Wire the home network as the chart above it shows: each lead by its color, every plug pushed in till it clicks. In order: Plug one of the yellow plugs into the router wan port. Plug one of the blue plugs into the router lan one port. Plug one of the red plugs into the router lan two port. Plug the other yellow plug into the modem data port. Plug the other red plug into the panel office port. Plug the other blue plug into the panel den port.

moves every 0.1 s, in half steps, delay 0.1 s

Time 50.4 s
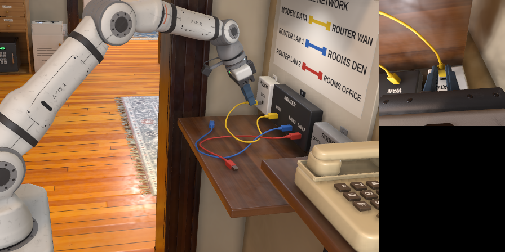C522 R549612578543590511478499597014e457544506

R510500500
R510502500
R512504500500500500500
R514504501
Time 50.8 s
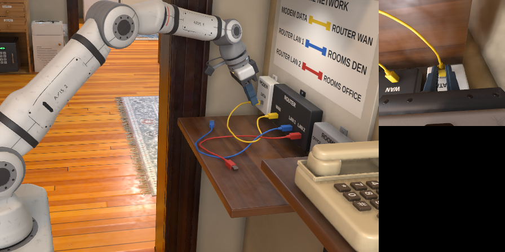C522 R551611578543590510478499597014e458546507

R514504501
R516504501
R518504501
R520504502
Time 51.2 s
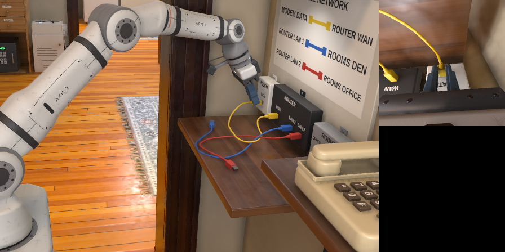C522 R552611578542590510478499598014e459548507

R502504498500500498500
hold
hold
hold
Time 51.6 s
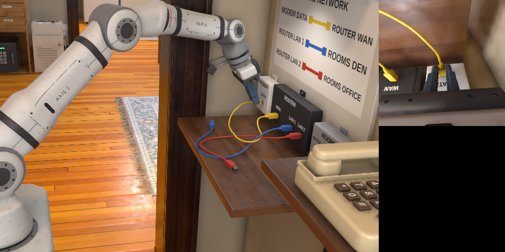C522 R552611578542590510478499598014e459547507

hold
hold
R499504496500500498500
R495504495
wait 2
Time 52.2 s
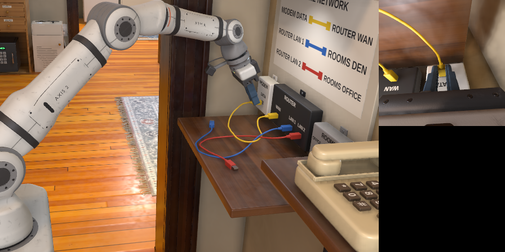C522 R551611578543590510478499598014e458546507

hold
R500504498
R504504499
R508504500
R512504500
